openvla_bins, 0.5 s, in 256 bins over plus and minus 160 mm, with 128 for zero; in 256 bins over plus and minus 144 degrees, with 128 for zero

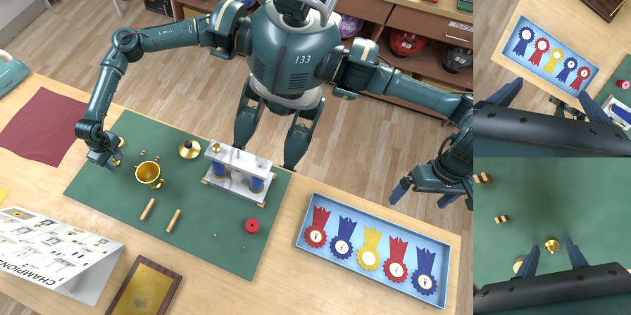R -443 12 1049, -1 45 89, -40 82 -41, 51. L 452 109 719, -3 62 78, -100 -7 2, 110. Base. Camera 984, 1 -45 -90

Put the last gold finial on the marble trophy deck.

128 130 133 128 128 128 24 128 128 128 128 128 128 255 128 128 128
